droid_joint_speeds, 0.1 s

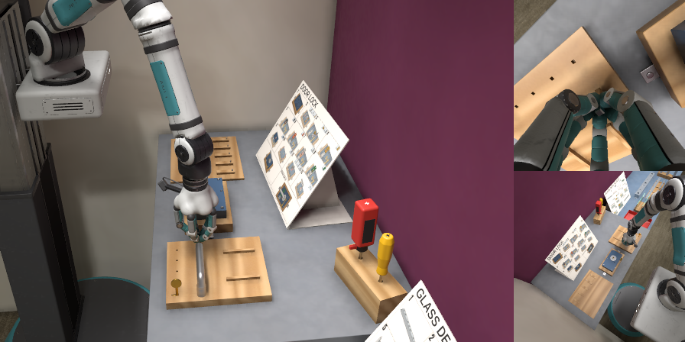R joints 46 49 110 1 21 -45, 390 -337 882, 0 1 -100, 100 -3 0, 4, tips 0 -9 146, 9 -3 146, 6 9 147, -6 9 146, -9 -3 147. Torso joints 826. Base. Camera 360 -1421 1713, 14 85 -51, 99 -15 2

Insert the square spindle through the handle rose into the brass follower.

[0.00, -0.20, 0.09, 0.00, 0.11, 0.01, 0.89, 0.000, 0.000, 0.000, 0.000, 0.000, 0.000, 0.000, 0.000, 0.000, 0.000, 0.000, 0.000, 0.000, 0.000, 0.000, 0.000, 0.000, 0.000, 0.00]
